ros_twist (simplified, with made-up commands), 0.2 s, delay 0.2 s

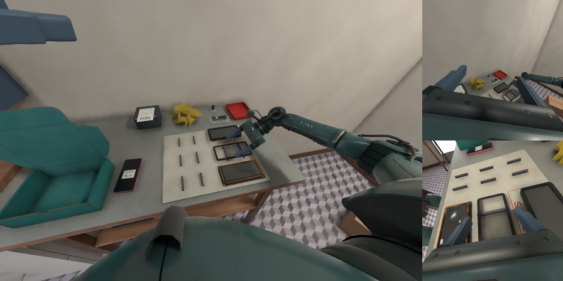R 492 -206 46, 0 80 -60, 100 -1 -1, 96. L 354 135 482, 78 -61 -14, -63 -75 -20, 110. Base. Head -13 45. Camera 109 -18 489, 69 -16 -70, -23 -97 0

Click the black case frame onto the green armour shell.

right_twist: {linear: {x: 0.000, y: 0.001, z: -0.016}, angular: {x: 0.00, y: 0.00, z: 0.00}}
right_gripper: {position: 0.096}
left_twist: {linear: {x: 0.000, y: 0.000, z: 0.000}, angular: {x: 0.00, y: 0.00, z: 0.00}}
left_gripper: {position: 0.110}
cmd_vel: {linear: {x: 0.000, y: 0.000}, angular: {z: 0.00}}
head: {pan: 0.00, tilt: 0.00}
